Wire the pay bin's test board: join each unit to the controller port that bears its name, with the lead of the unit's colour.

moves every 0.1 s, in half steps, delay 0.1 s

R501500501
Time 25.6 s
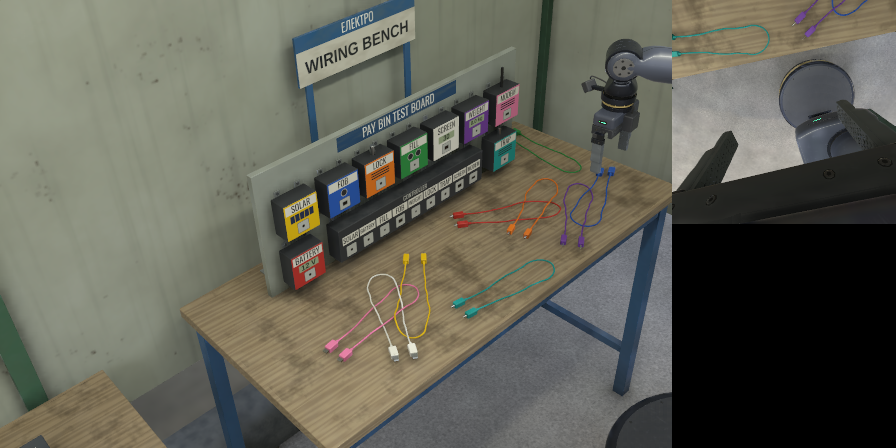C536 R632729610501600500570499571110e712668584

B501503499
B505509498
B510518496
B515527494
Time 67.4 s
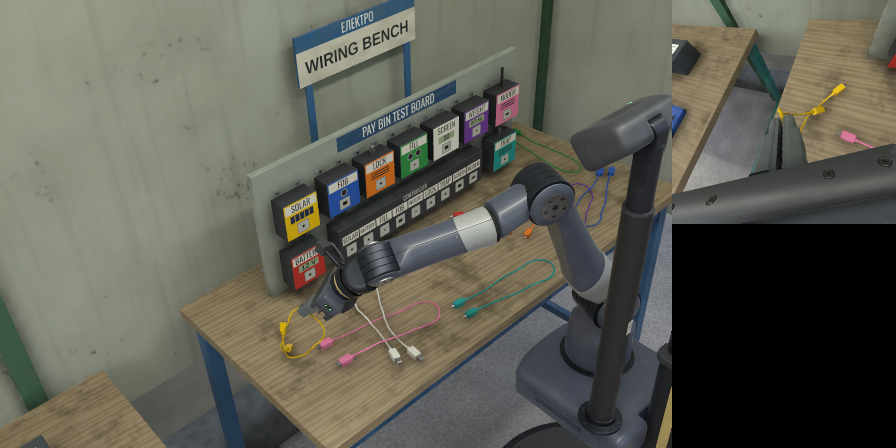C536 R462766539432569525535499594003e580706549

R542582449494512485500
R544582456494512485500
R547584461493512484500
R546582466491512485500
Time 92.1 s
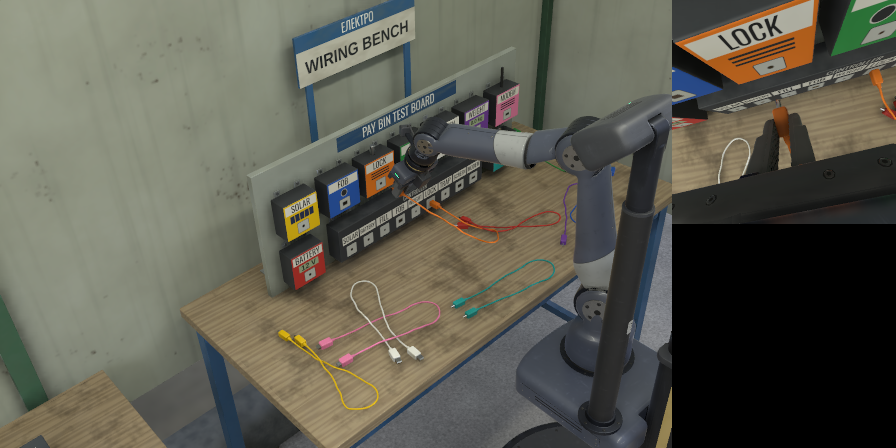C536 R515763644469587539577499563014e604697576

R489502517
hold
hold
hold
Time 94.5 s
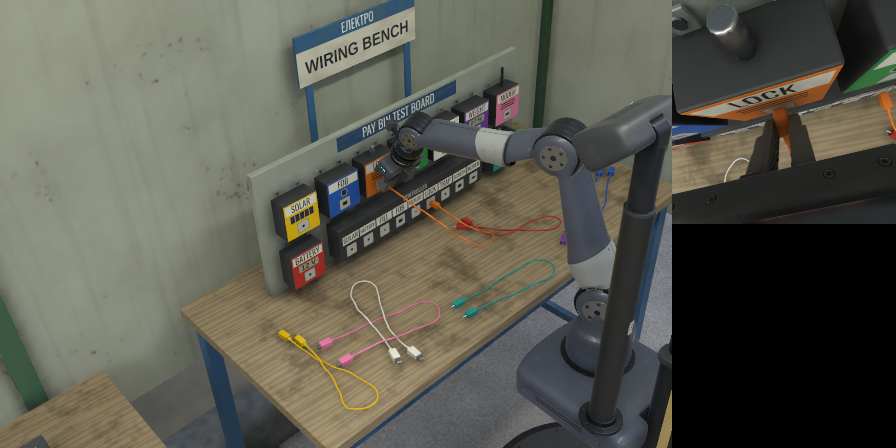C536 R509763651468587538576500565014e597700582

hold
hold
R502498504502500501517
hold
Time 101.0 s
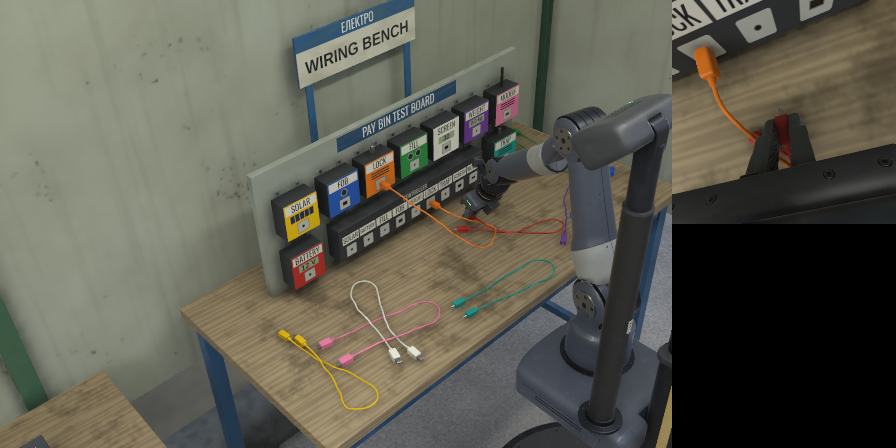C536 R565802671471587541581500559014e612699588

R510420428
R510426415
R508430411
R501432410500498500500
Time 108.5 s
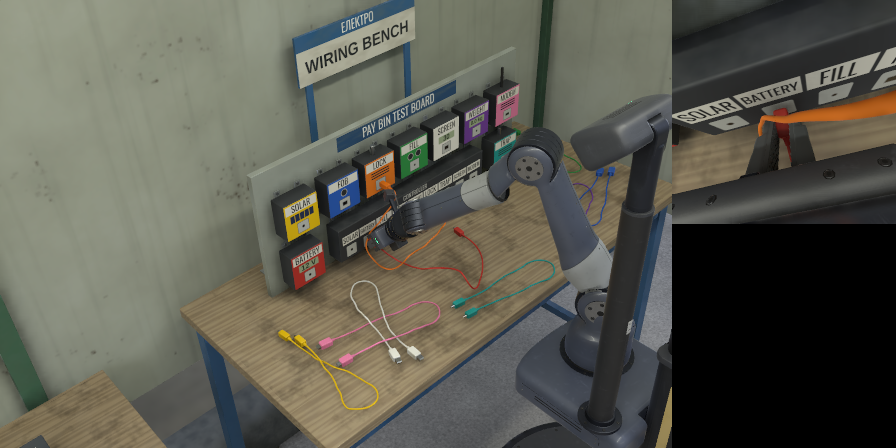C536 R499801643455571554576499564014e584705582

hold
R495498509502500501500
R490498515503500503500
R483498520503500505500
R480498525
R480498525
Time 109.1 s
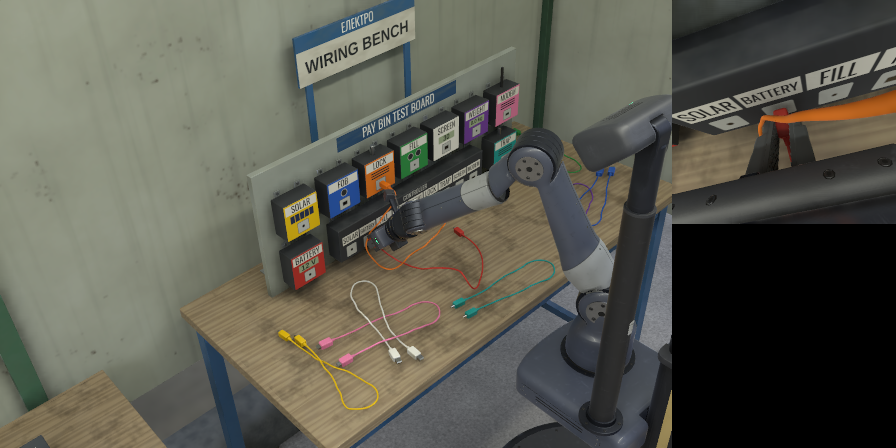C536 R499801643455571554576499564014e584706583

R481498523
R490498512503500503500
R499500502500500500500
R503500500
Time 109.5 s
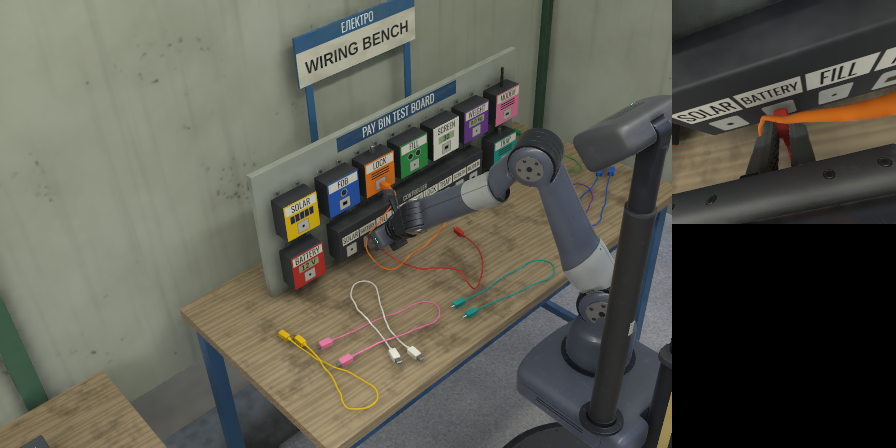C536 R499801643455571554577499564014e584705582

R502500501
hold
hold
R502500501500500500517
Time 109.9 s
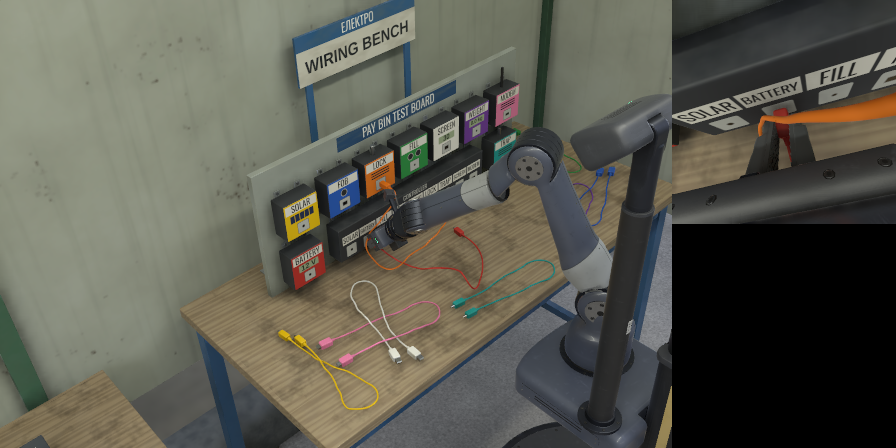C536 R499801643455571554576499564014e584705582

hold
hold
R502498501
hold
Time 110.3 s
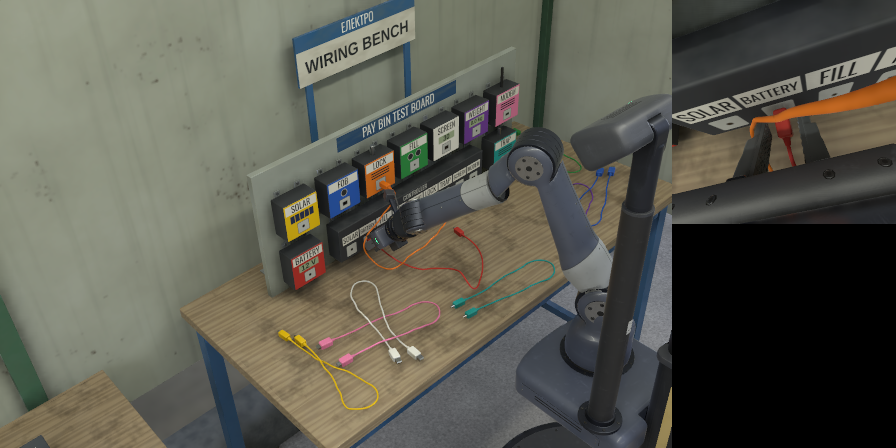C536 R499801643455571554576499564031e584705582

hold
R504496498498500499500
R507492495495500496500
R510484490488500490500
R516476484481500482500
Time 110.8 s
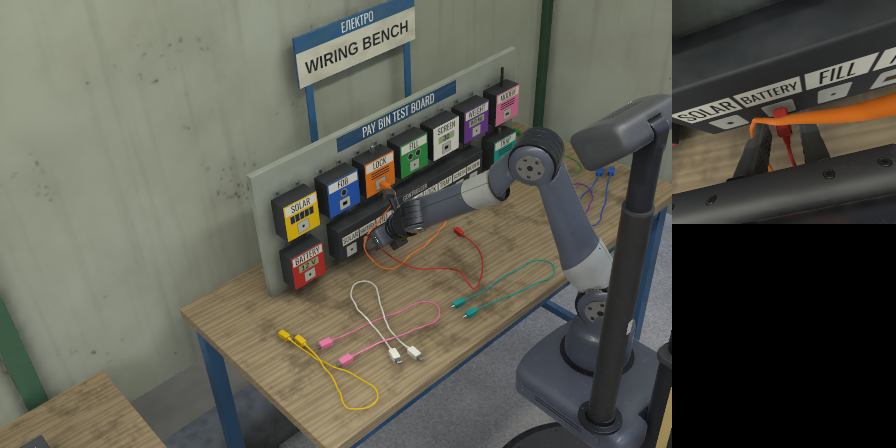C536 R499800643456573553576499564031e585705582

R524466473480496481500
R536456462480490483500
R548446454485482487500
R558440452494476495500
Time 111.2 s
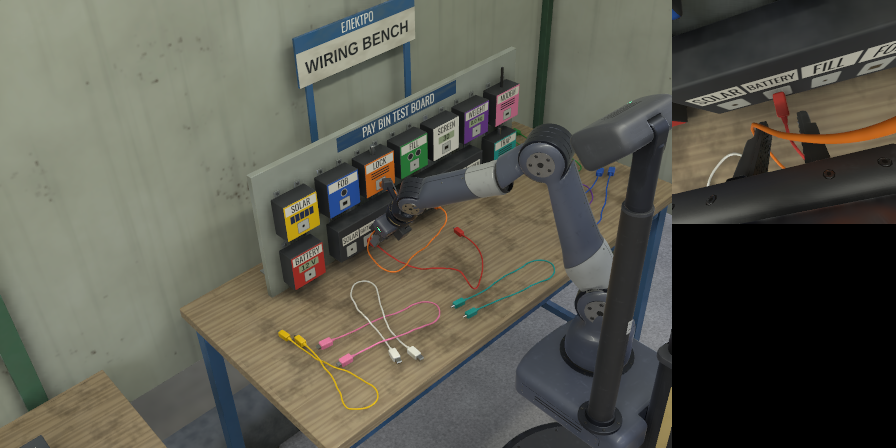C536 R504793637465585540574499567031e591702580

R566438451498470499500
R572438453500468500500
R576444461500466500500
R580452472501464498500
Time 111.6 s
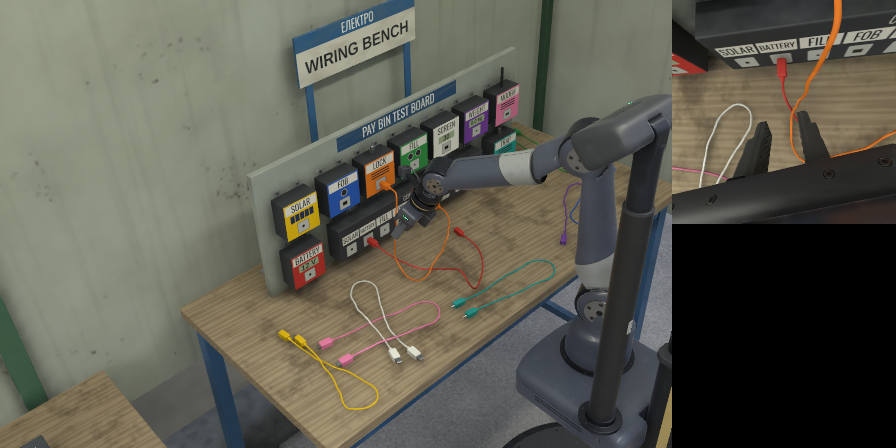C536 R517780626459586530558500581031e610696571

R581464487501464498500
R583478503500464500500
R583496525498466499500
R581516546501468498500
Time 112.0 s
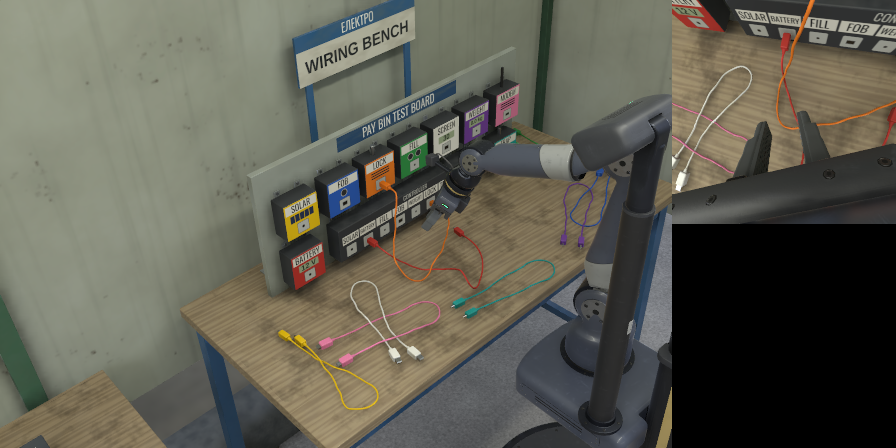C536 R535772622453586518535500594031e625694562

R568534562501474498500
R558544571501478498500
R549550576501482498500
R542554578501486498500
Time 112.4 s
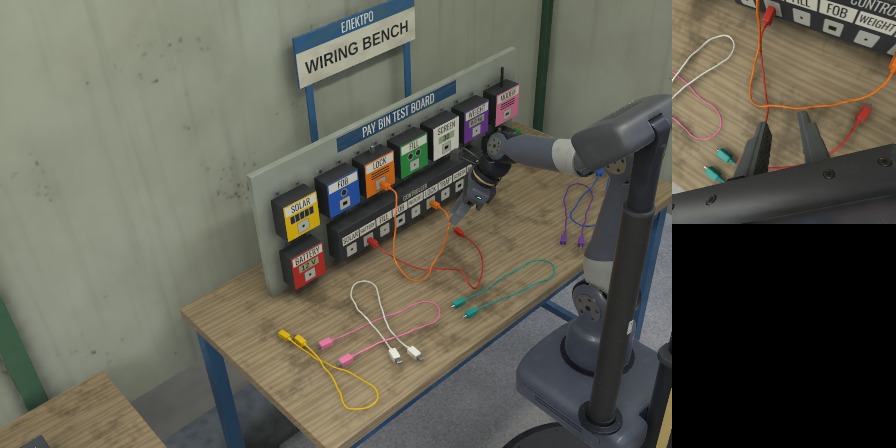C536 R551778634450586508515500599031e623694564

R536556579501488498500
R530558579501492498500
R526560578501494498500
R523558576500494500500
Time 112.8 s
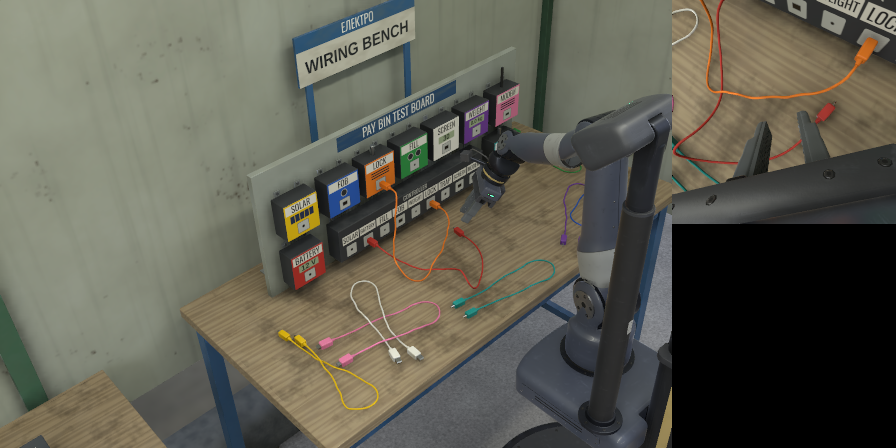C536 R560792653450587503505500600031e615698587

R519548562500496500500
R514534543
R507516524503498500500
hold
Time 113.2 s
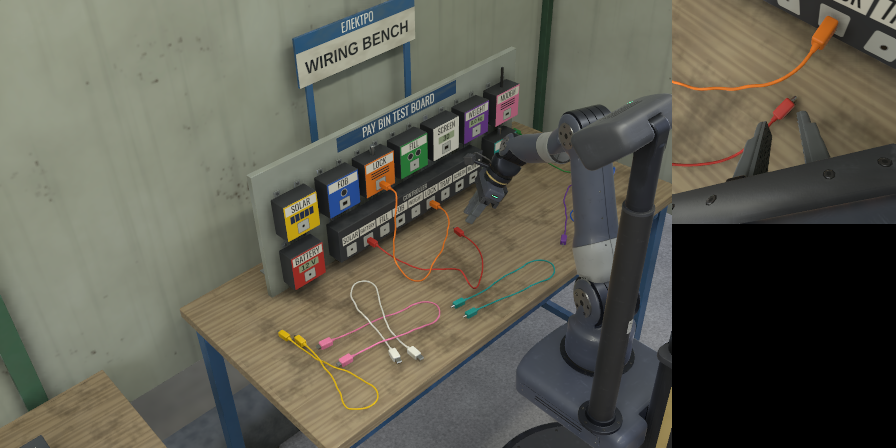C536 R563801664450587501502500600031e613702597

R502500501
hold
hold
R505486491500506500500
R511470483500512500500
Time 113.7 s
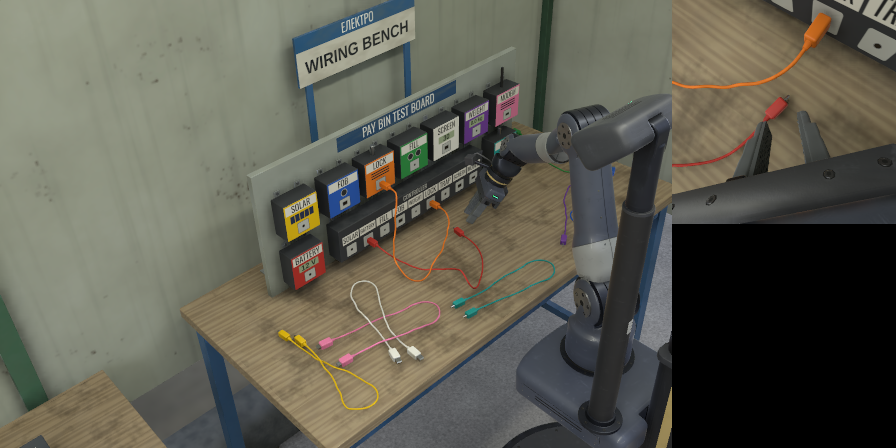C536 R564802665450587501501499600031e613702598

R520448470500520500500
R526432459500530500500
R527428458500536500500
R523438462500536500500
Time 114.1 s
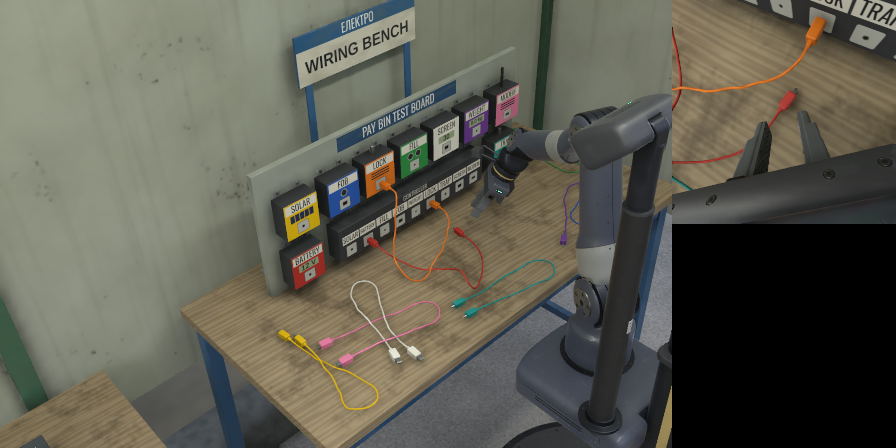C536 R567791659451587509517499599031e617697584

R517450470499536502500
R513462475499536502500
R508474481498536499500
R503484487498536499500
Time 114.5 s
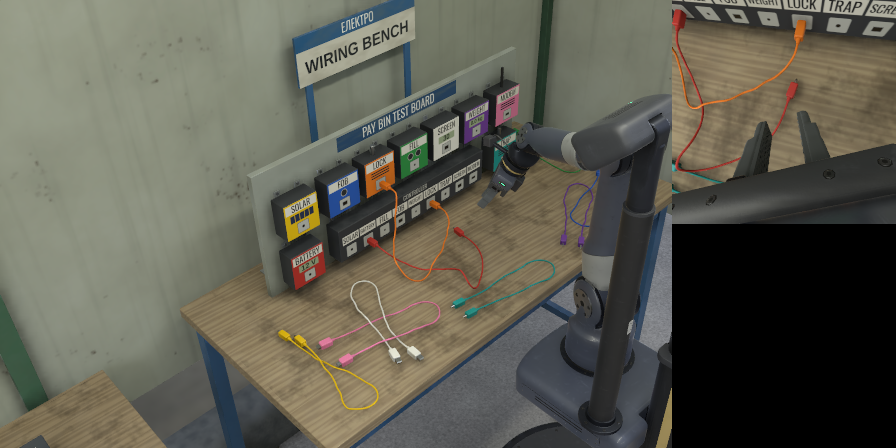C536 R571779652456586524546499589031e624694564

R497498495500536500500
R493510499500538500500
R488522505499538502500
R483532512499536502500
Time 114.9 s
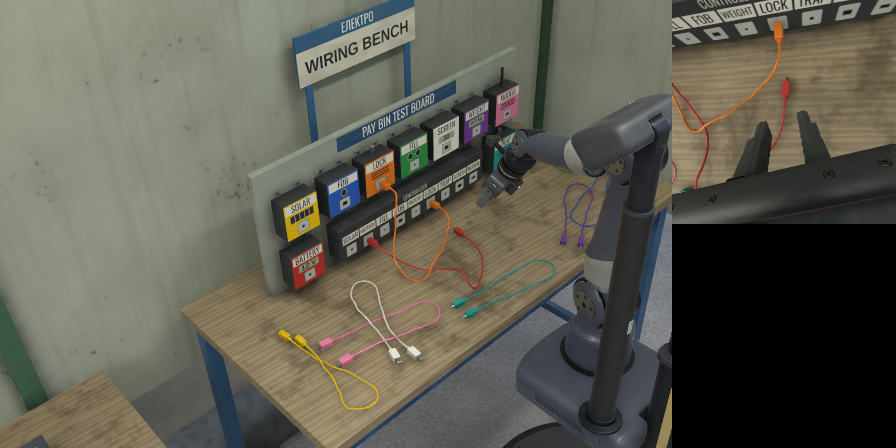C536 R570780651465587535569499572031e625694561

R476544519500536500500
R472556524500538500500
R467568527500536500500
R467572530499534502500
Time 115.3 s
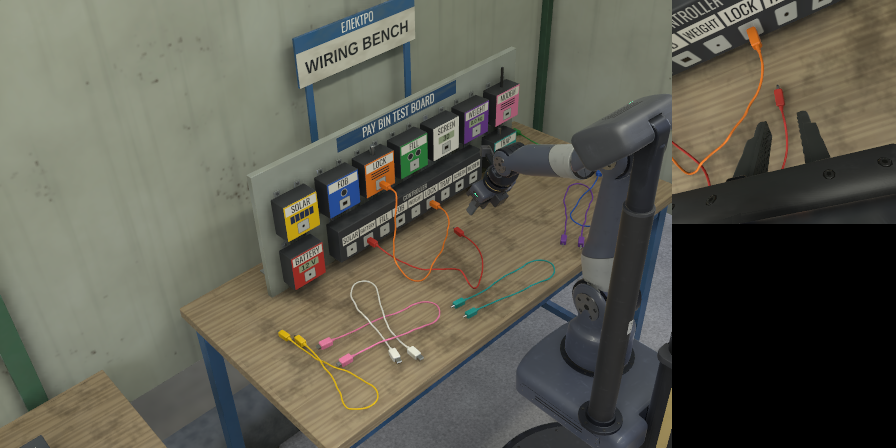C536 R566789655474587543585499553031e620694568

R474558525499526502500
R483536517502516501500
R492516506502508501500
hold
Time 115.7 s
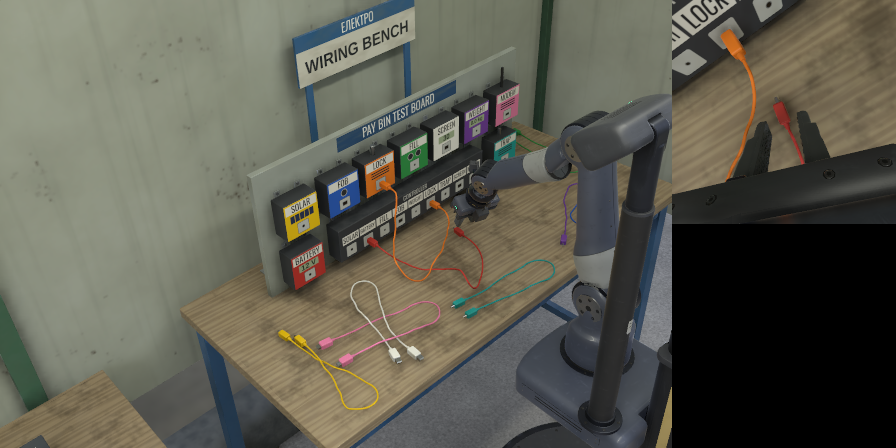C536 R560801660482587547593499536031e610697581

hold
R500502503500496500500
R498506506500490500500
R494514511500484500500
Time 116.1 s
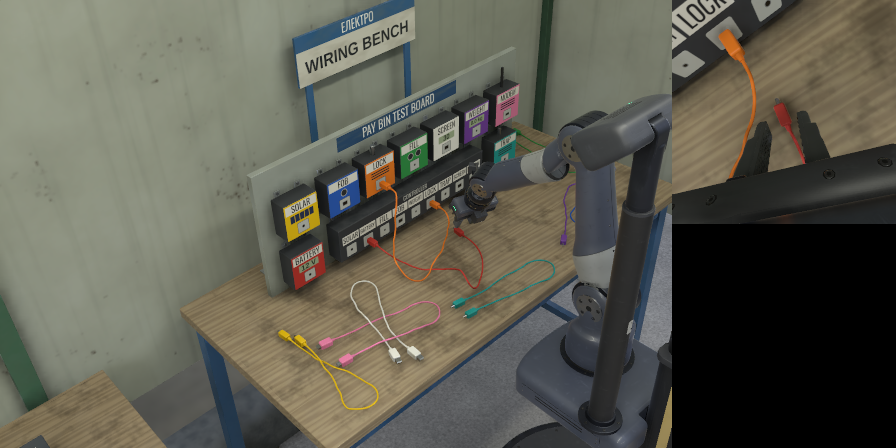C536 R559802660482587547593499536031e610697581

R494522513500482500500
R495534509500486500500
R499540502
R501534498
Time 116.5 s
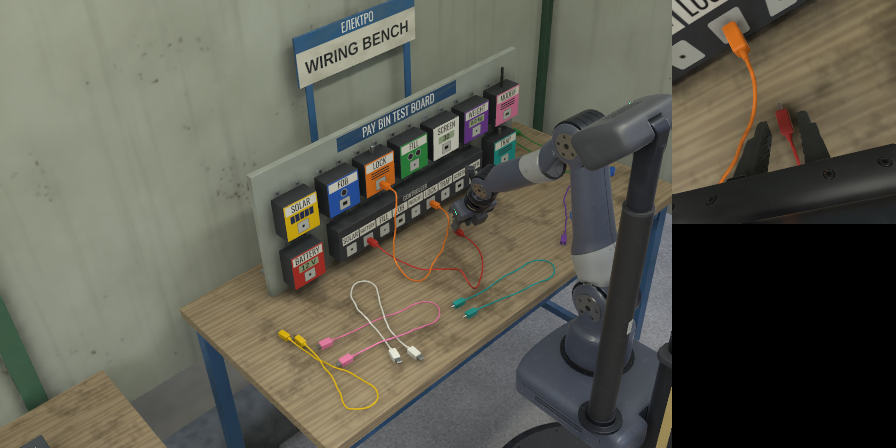C536 R558807663477587544588499547031e608699586

R503520500
R502508501
hold
R500500500
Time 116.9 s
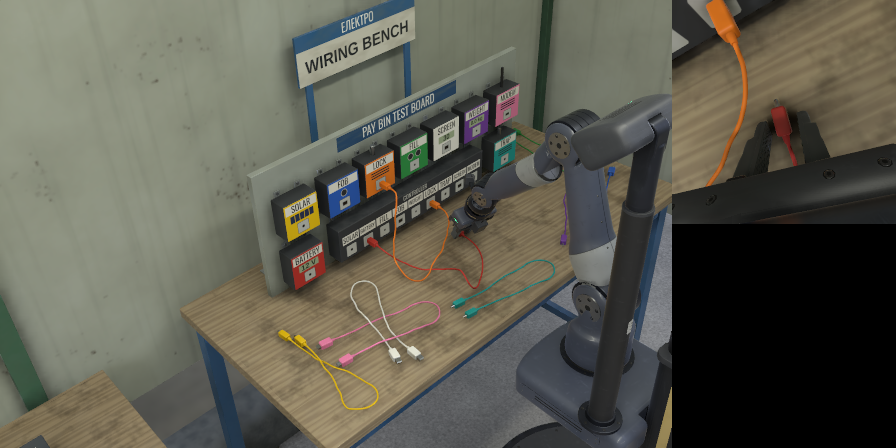C536 R558812663477587544588499547031e605700589

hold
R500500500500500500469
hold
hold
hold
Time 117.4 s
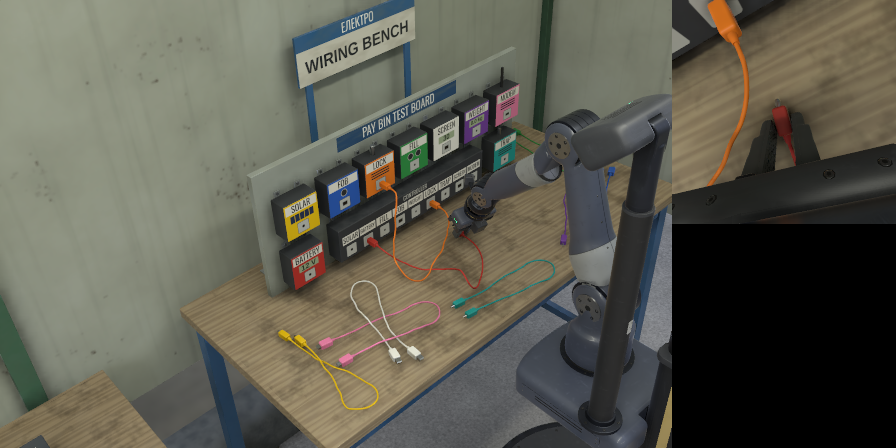C536 R558812662477587544588499547015e605700589

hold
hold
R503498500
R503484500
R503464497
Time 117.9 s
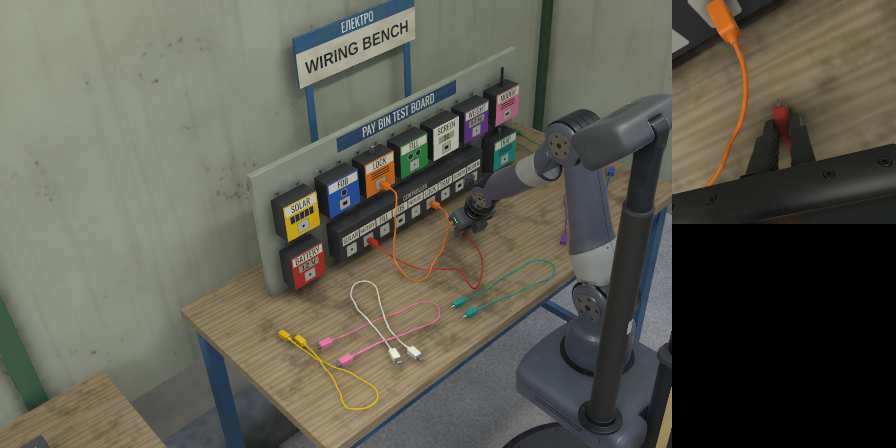C536 R558812663477587544588499547014e605700589

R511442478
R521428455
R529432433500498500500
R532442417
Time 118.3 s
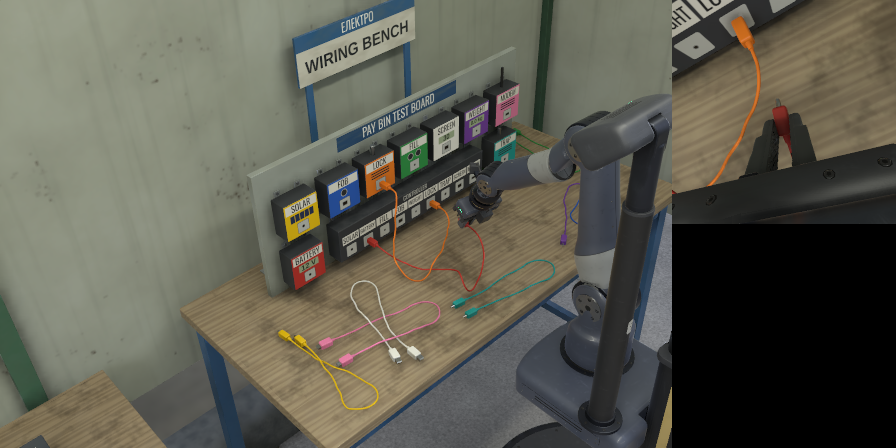C536 R561799656477586545588499547015e612696579

R525450407500498500500
R512454404
R491460404497496500500
R468468406497494500500
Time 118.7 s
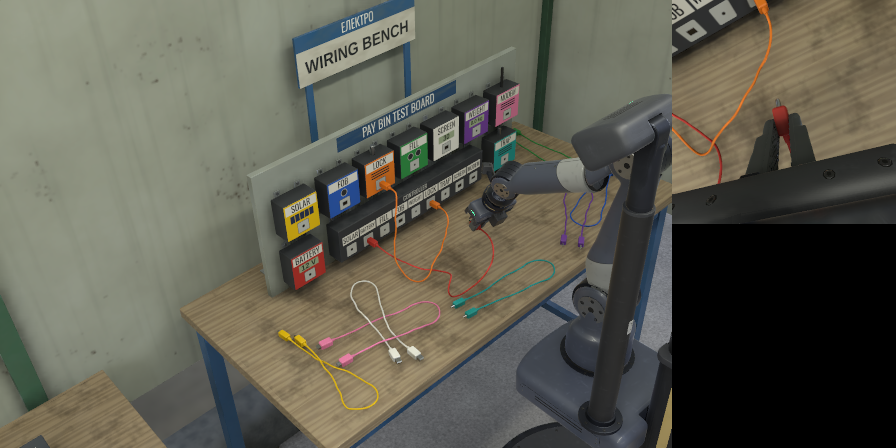C536 R564787633476586544587499549014e631695556

R446478414498494499500
R427484422498494499500
R414492434499494502500
R405498442499494502500
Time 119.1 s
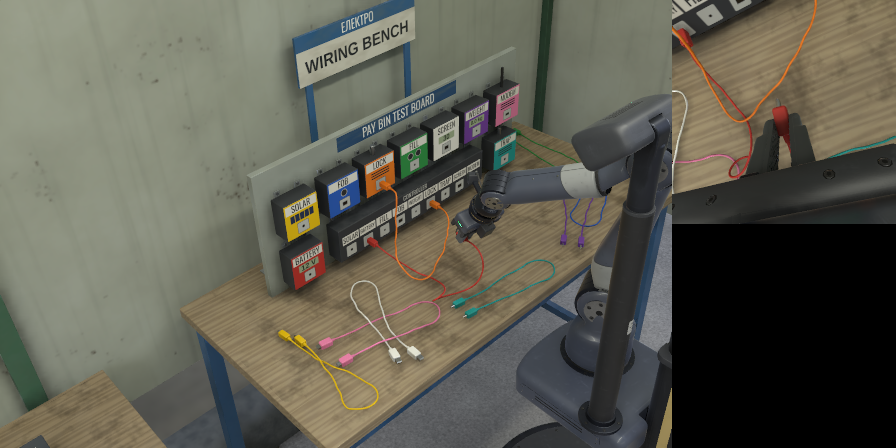C536 R549783616475586543585499553014e632695559

R400504451499494502500
R397506459499494502500
R394510465499494502500
R396512469500494500500
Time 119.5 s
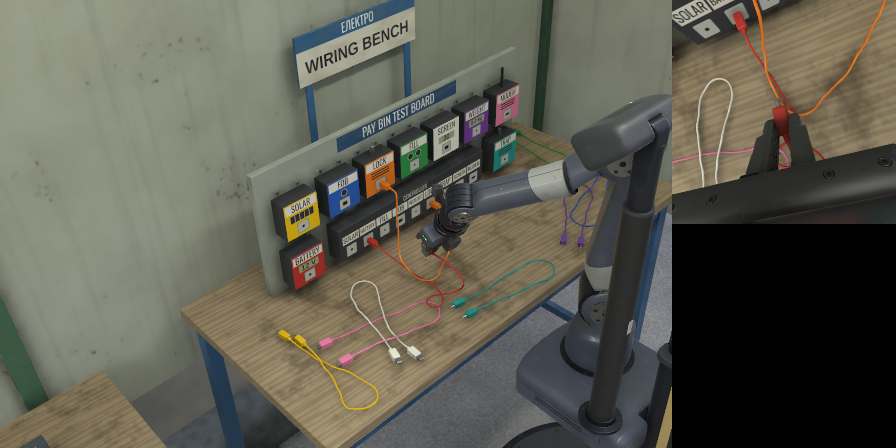C536 R526784608473587542583499556014e615695565

R395514473500494500500
R395514476499494502500
R396516479499494502500
R396516482
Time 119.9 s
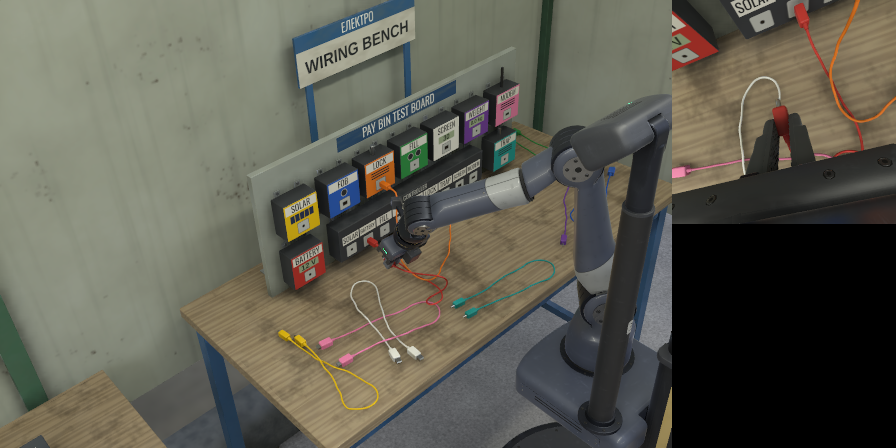C536 R503788603471587541581499559014e595699567

R396516484500496503500
R398518489500494503500
R404520494500494500500
R412524500500496500500
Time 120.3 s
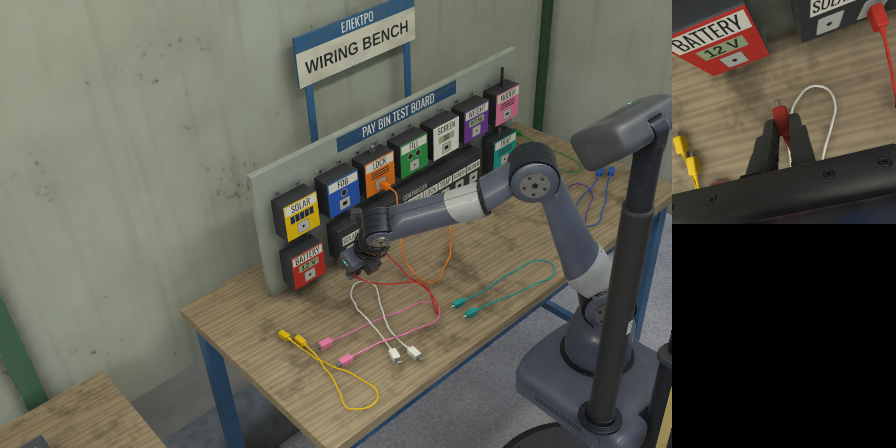C536 R483792600470587540579499561014e580705568

R429528514
R443530525500498503500
R461526528
R477520525
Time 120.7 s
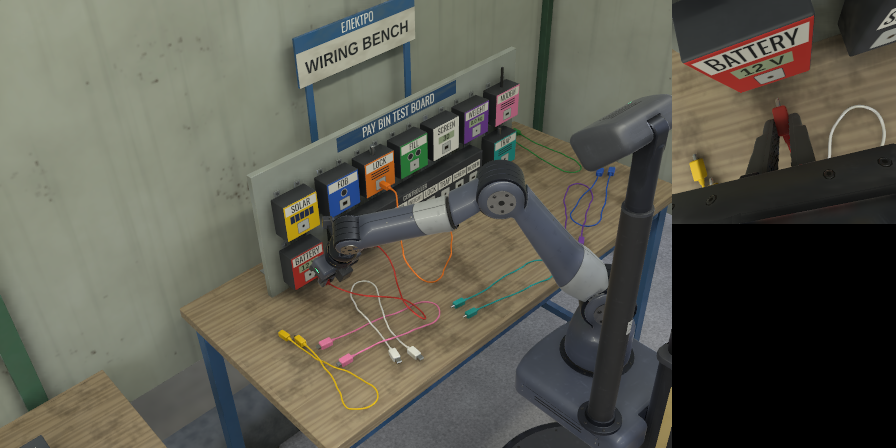C536 R467799605469587539578499563014e564717571

R491510514
R499502504
R503498500
hold
hold
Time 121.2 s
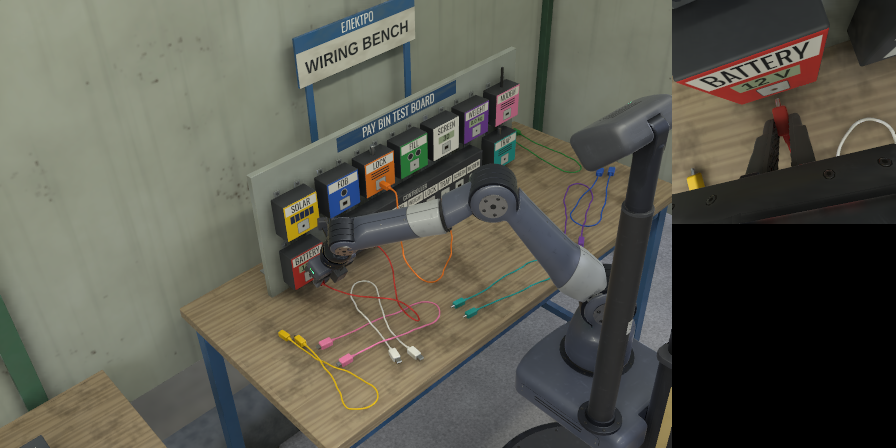C536 R465800607469587539578499563014e562719572

hold
R498500506500498500500
R492502509
R491502511
R490498512
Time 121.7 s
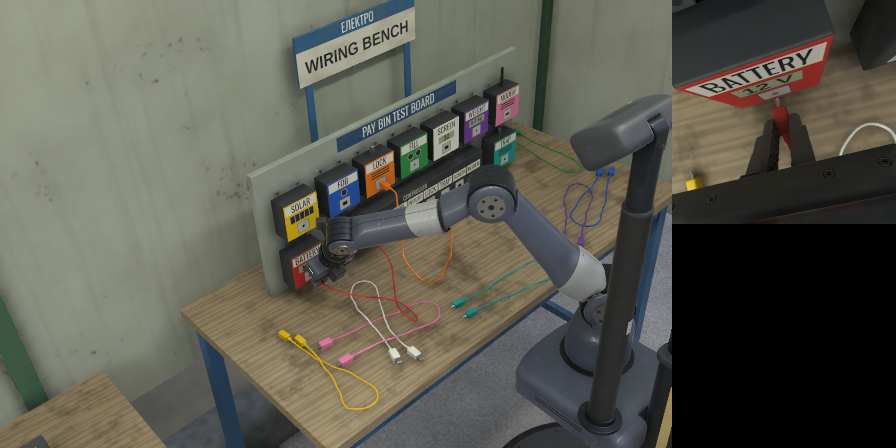C536 R464801608469587539577499564014e561720573

R490498515
R488498518502500501500
R485498521503500503500
R481498523503500505500
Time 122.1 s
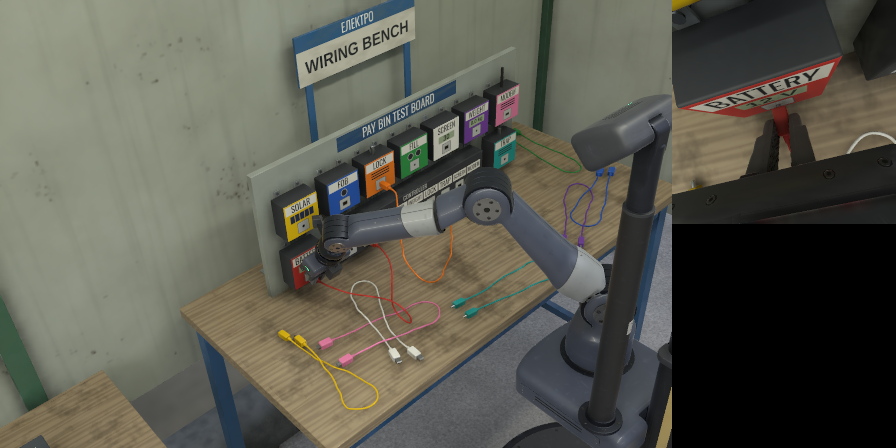C536 R462801611469587539577499563014e559722574

R483498520
R485498519
R492498509502498504500
R499498502500498503500
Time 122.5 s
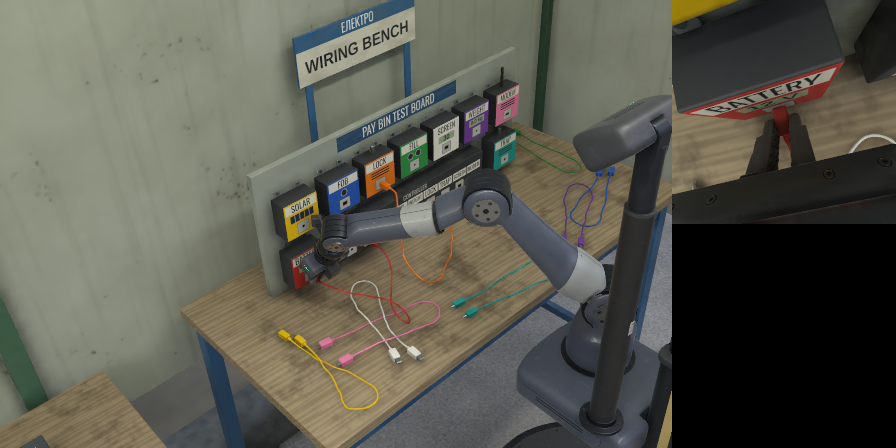C536 R462801611469587539577499564014e559723574

R502498501500500503500
hold
hold
R495498509503500503500
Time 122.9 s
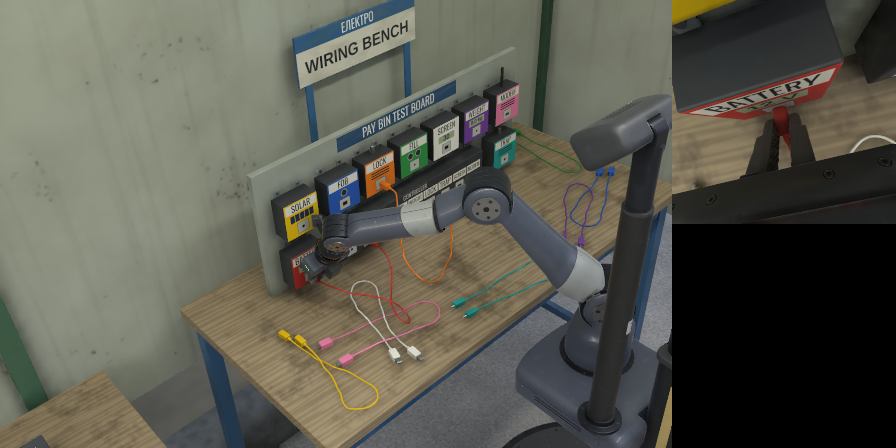C536 R462801611469587539577499564014e559722574

R490498515505500504500
R483496520
R480496525505500507500
hold
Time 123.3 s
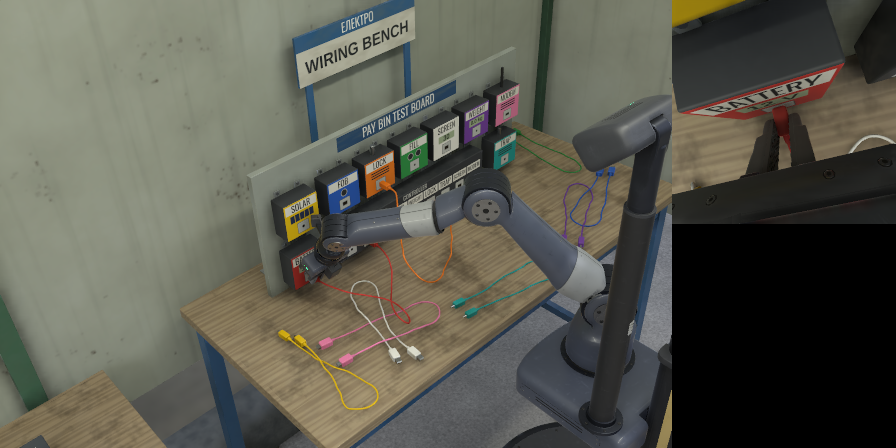C536 R462801611470587539577498564014e559723575

R482496522
R491498511503500505500
R501498498500500503500
R504498498
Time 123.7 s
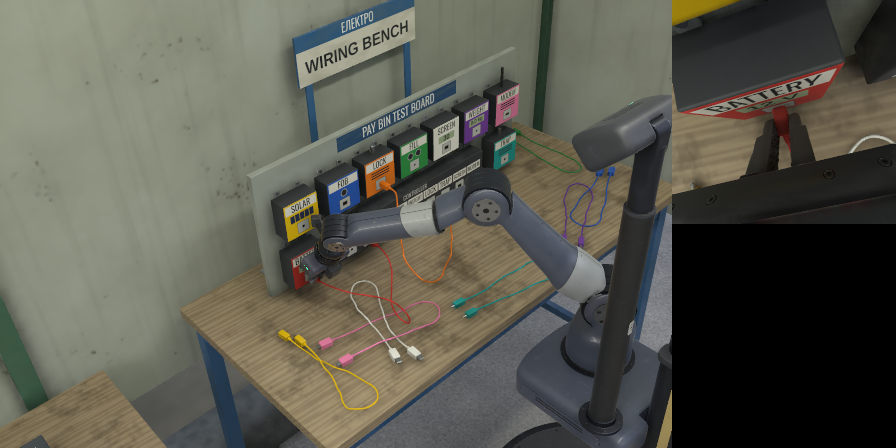C536 R462801611469587539577499564014e559722574

hold
R503498500499502502500
hold
hold
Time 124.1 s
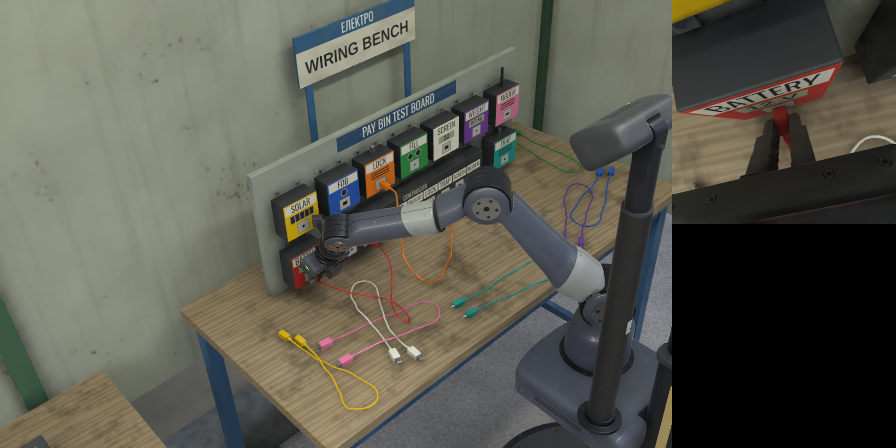C536 R462801611468587539577500564014e560722574

R503498500
hold
R503498500500500500517
hold
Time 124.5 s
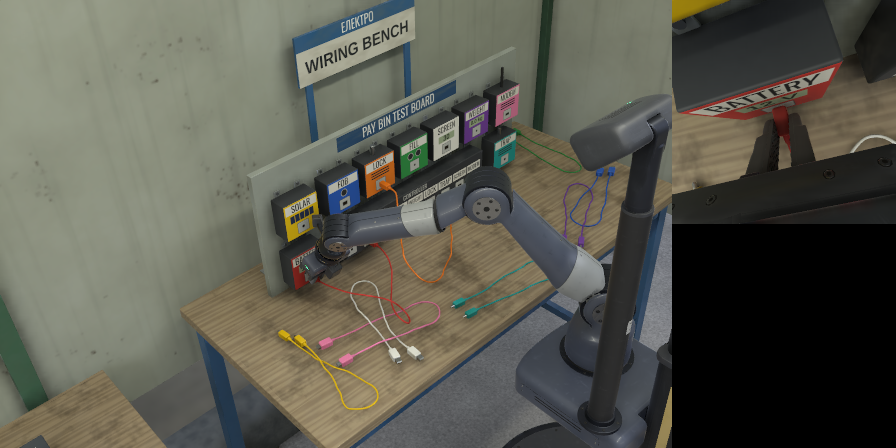C536 R462801611468587539577500564016e560722574

hold
hold
hold
hold
R505490497
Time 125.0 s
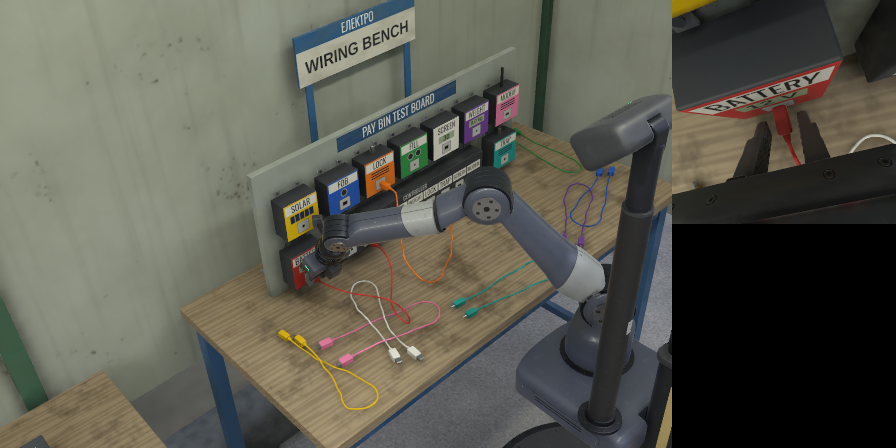C536 R462801611468587539577500564031e560722574

R512476489
R514464467500498500500
R510460438500496500500
R499464413500492500500
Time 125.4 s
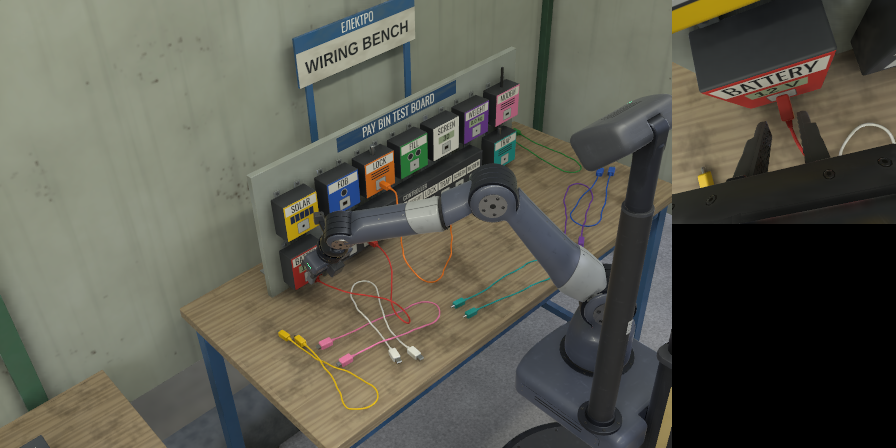C536 R464796606468587538576500565031e562719573

R487476399500490500500
R476490397500488500500
R466502397500486500500
R452518414500486500500
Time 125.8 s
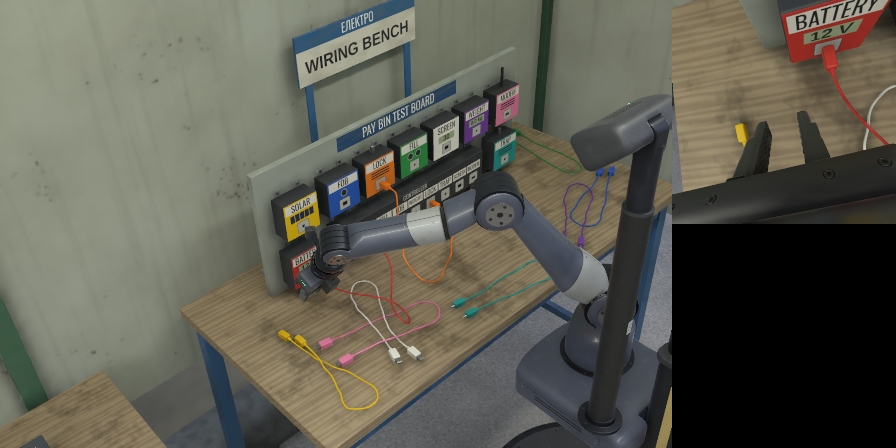C536 R458792581464587535570499572031e561719562

R439540442500488500500
R442548473500492500500
R458538497499494502500
R478520505
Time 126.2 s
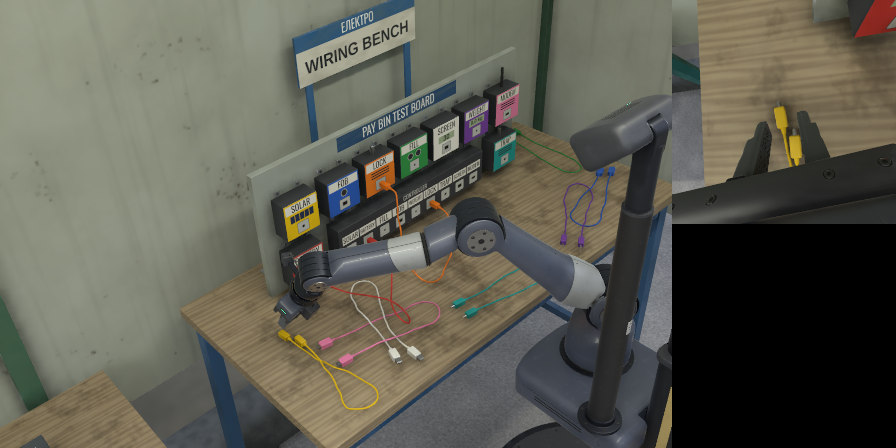C536 R446800573463587533565499576031e552729559

R493506505
R502500501500500500500
R502498501
hold
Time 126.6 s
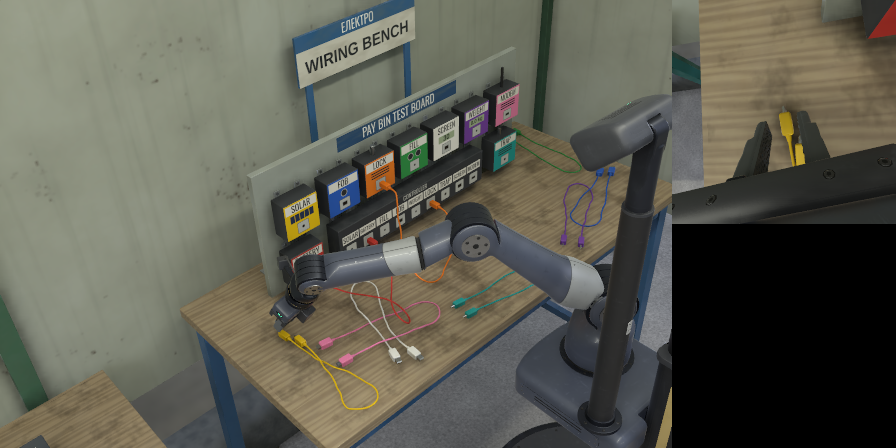C536 R444802574462587533565499576031e550733559

hold
R504508501500504500506
R506522499500508500500
R504538498500508500500
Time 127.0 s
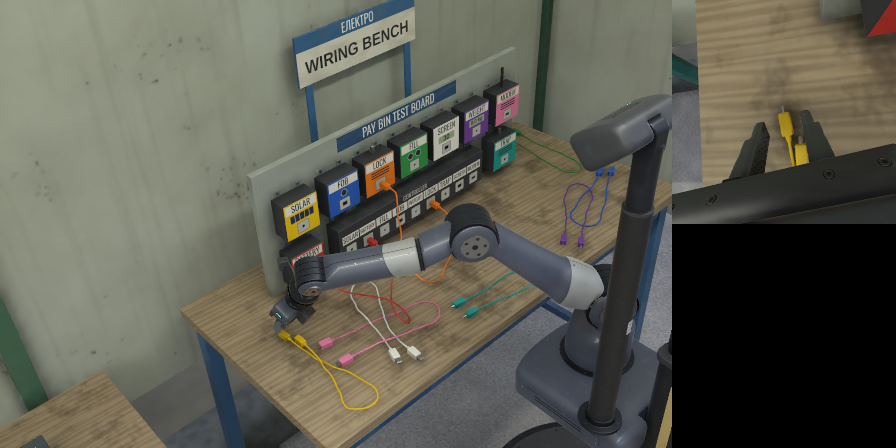C536 R444804574463587533566499575037e549733559

R504544498500508500500
R504536501500506500500
R504520501
R503508500
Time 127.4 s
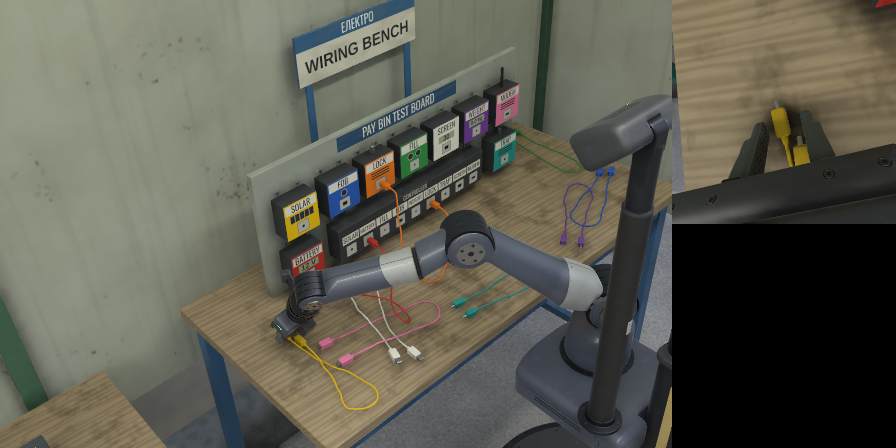C536 R445812574465587535570499572037e547737558

hold
hold
R501500498500500500463
hold
hold
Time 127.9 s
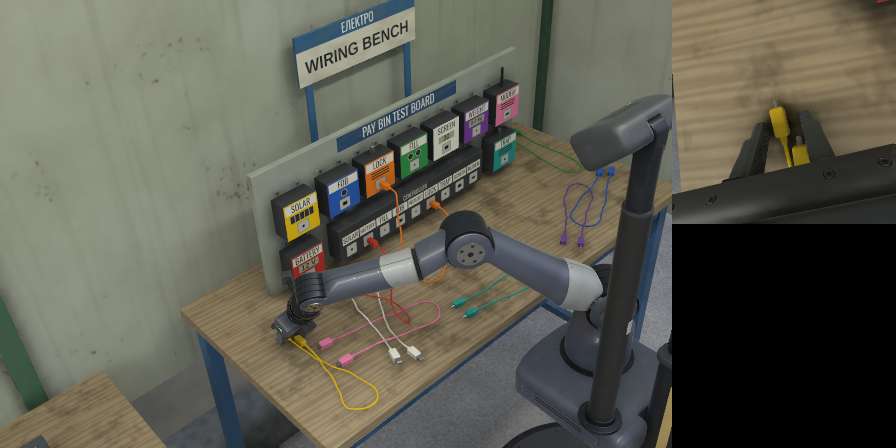C536 R445813574465587535570499572033e547737558

hold
hold
hold
R503490503
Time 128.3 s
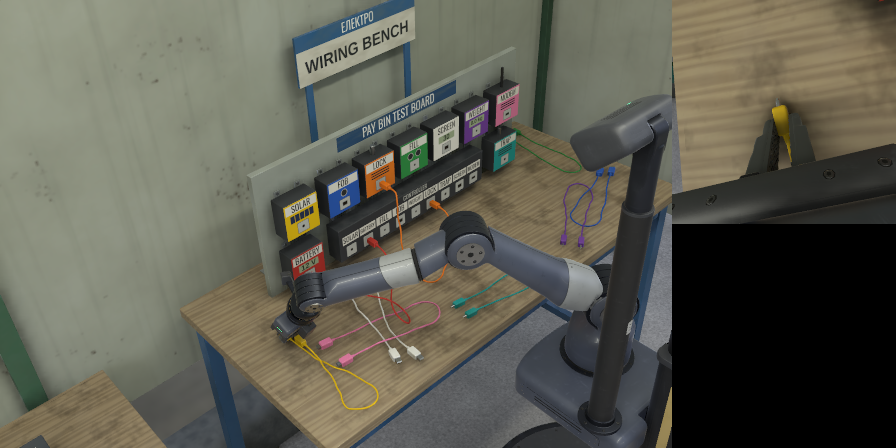C536 R445813573465587535570499572014e547737558

R503474503
R513448497
R532426493
R555420493500502500500
